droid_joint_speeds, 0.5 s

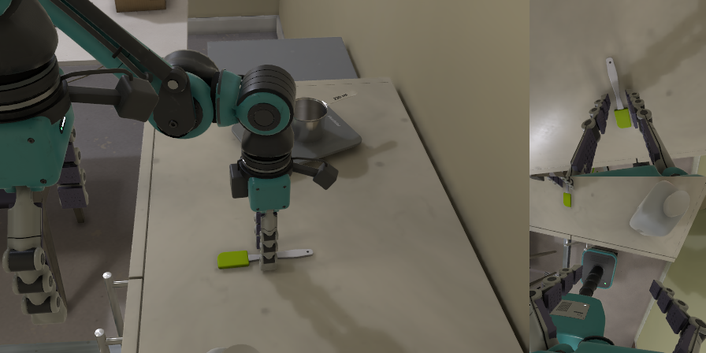R joints 0 7 115 0 90 0, 472 -180 288, 0 0 -100, 0 -100 0, 116. L joints -11 61 134 0 90 14, 668 59 22, 0 0 -100, 5 -100 0, 31. Torso joints 334. Camera 606 -535 668, 8 76 -65, 100 -9 1

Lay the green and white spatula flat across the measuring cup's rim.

[0.00, 0.00, 0.00, 0.00, 0.00, 0.00, 0.00, 0.00, 0.03, -0.01, 0.00, 0.02, -0.02, 0.73, 0.000]
